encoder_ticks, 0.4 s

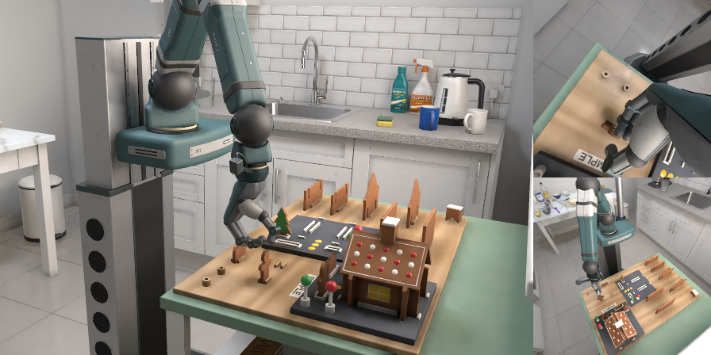R joints 35 34 114 33 154, 453 -270 75, 59 -9 -80, -79 13 -60, 10, tips 15 10 113, 19 34 105, 5 37 103. Torso joints 685. Base. Camera 886 -1111 489, -43 86 -28, 89 45 2
2442,2432,3344,2419,3804,10,15,10,113,19,34,105,5,37,103,685,0,0,2048

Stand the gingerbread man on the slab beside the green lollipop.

2442,2478,3342,2374,3804,10,15,10,113,19,35,105,5,36,103,685,0,0,2048
